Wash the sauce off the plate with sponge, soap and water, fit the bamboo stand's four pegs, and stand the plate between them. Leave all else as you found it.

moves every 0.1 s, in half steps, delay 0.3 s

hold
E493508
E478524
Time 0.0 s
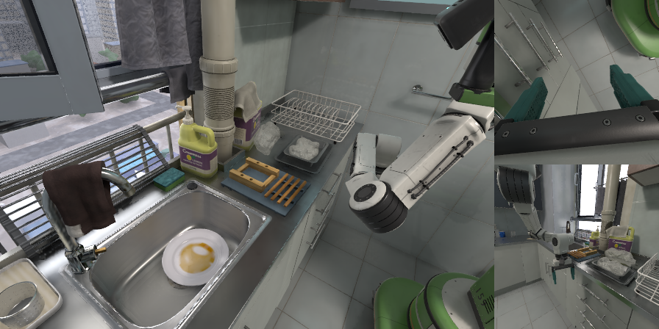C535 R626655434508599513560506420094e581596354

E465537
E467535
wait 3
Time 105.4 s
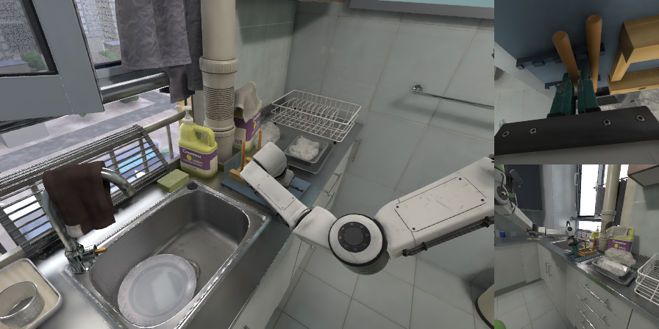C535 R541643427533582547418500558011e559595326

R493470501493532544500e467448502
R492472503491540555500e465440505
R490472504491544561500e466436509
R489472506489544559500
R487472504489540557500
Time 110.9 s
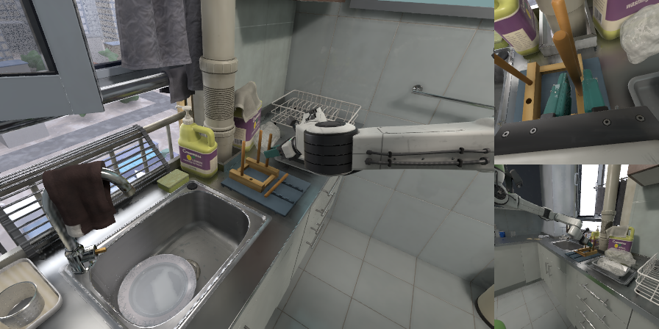C535 R527626455433557547558500582022e544559354

R538496473500498497500e496494487
R548496463501496493496
R541496461503488483500
R527498467504478470500
R511500472507468456500
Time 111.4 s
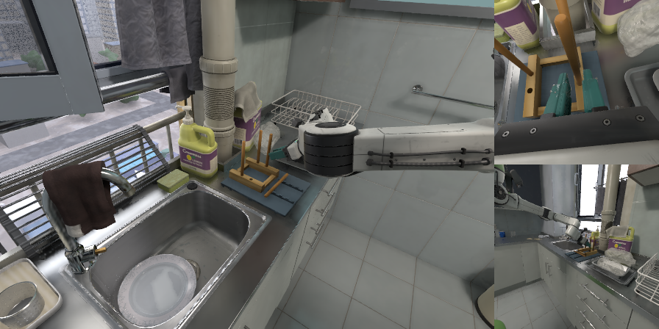C535 R533625450433558547557499582022e543558352

R503502475509464448500
R498502476509460445500
R500502477509460445500
R501500479509462445500
R500500480509462448500
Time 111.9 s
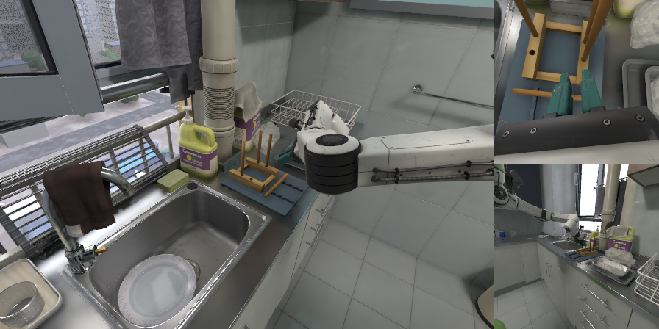C535 R537625442447577536531478592018e543562345

R501498482508464449500
R501498482508464449500
R503498480509462448500
R504496482509460445500
R503494483509460445500
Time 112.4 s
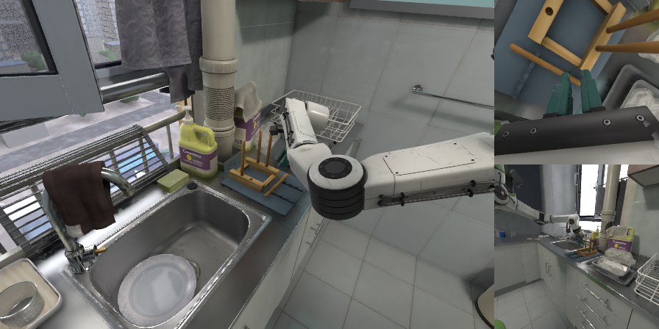C535 R538625437478593529483467593018e545570337

R501494484509460445500
R501494484509462445500
R501494484509464448500e518532481
R496504490508468458500
R493514496505476466500
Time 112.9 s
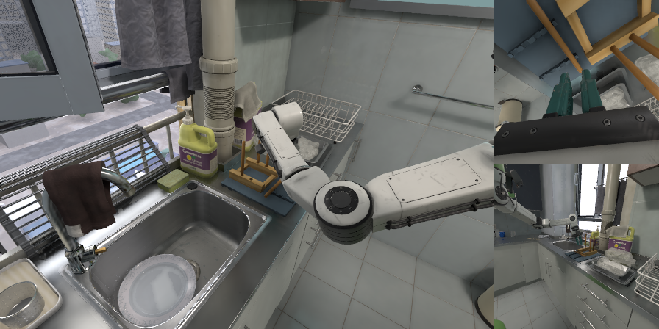C535 R538624432514592536437480575018e549580332

R493526501503484477500
R490526504503492489500
R494518503
hold
hold
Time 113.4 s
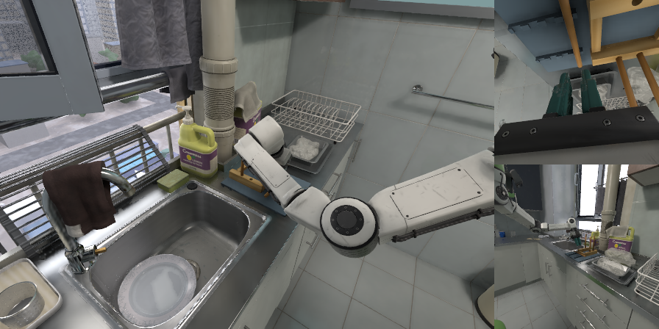C535 R537627431533582546419500558018e554588330

hold
R501516501
R501536501
R501554501
R500560500
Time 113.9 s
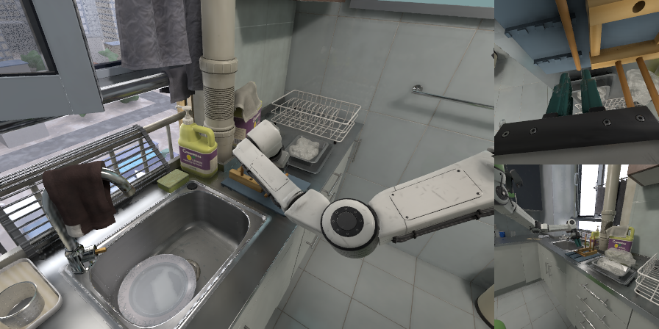C535 R536629431533582547418499558018e554589330

R500554500
R500542500
R500528500
R500520500
hold
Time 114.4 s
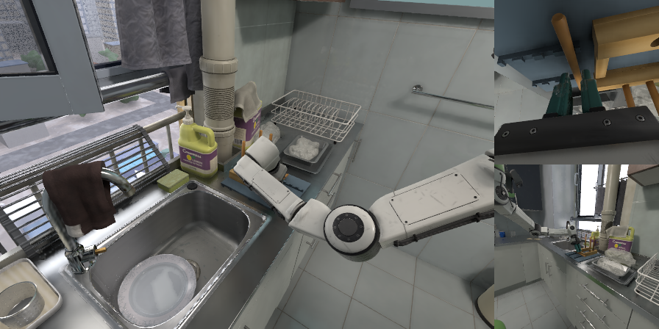C535 R536642431533582547419500558018e558595332

hold
hold
R500500500500500500482
hold
hold
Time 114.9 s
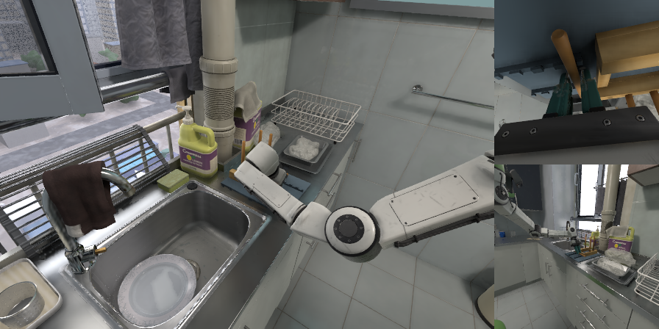C535 R536646431533582547419500558018e559596333

hold
R501498499
hold
hold
hold
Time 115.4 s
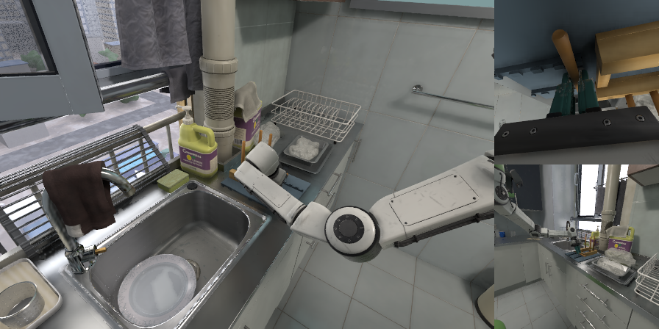C535 R536646431533582547419500558011e559596333

hold
hold
hold
R500492500e493492496
R500480500
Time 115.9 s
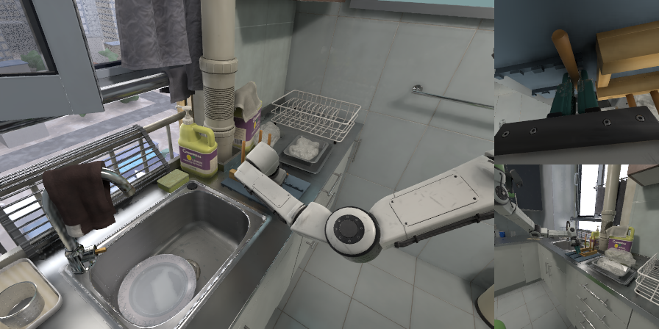C535 R536646431533582547419500558011e559596332

R500464500499500501500
R501452501499504507500
R501452501496514518500
R501460501495524531500
R501470504492534545500
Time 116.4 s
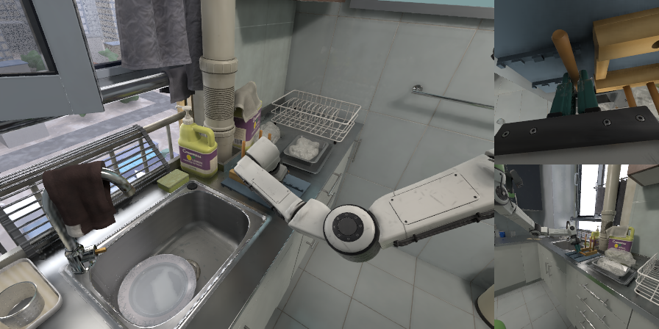C535 R536641431532583546419499558011e558594332

R501472504491540555500
R501474504489540557500e470444502
R500474506491540555500
R500474506491540555500
R500472506491540555500
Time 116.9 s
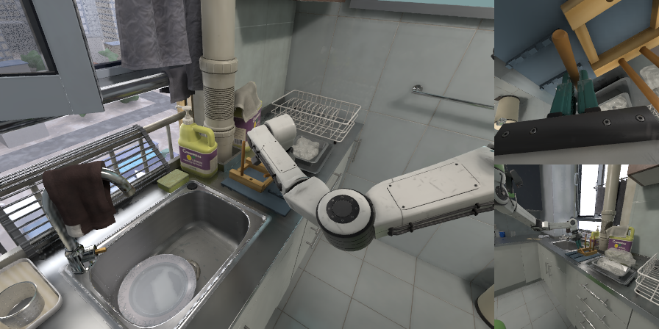C535 R537632432510593535442477578011e552585332

R500468508489540557500
R502468510489542559500
R502468510491542558500
R500466508491540555500
R502466513489542557500
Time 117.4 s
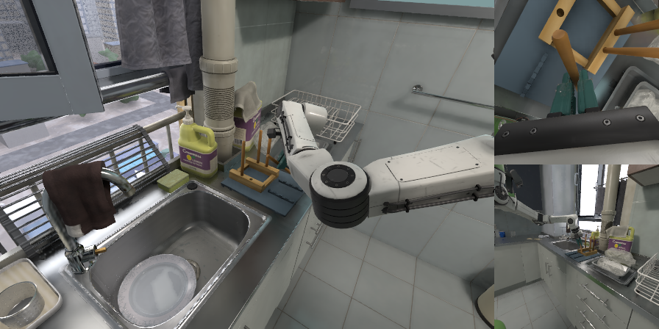C535 R537624434473592529490467594011e545571334

R503464514491542558500
R502466513491540555500
R500472514491534550500
R490486518495526537500
R479498521496516524500
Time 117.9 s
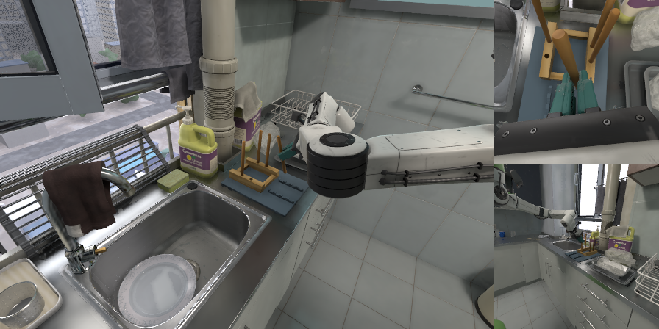C535 R537616437442571539541484590011e542558338

R479506519497508511500
R485506513
R490504504
hold
hold
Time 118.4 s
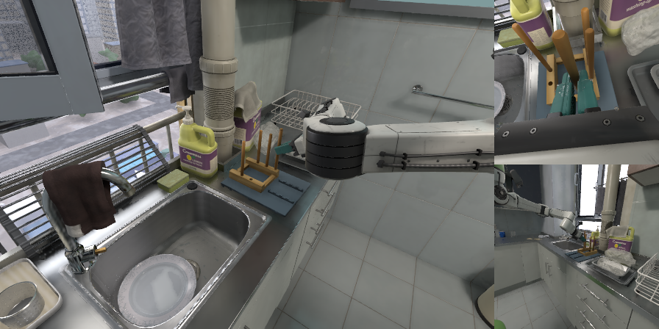C535 R533614441433558547558501582011e541552342

hold
hold
hold
hold
hold
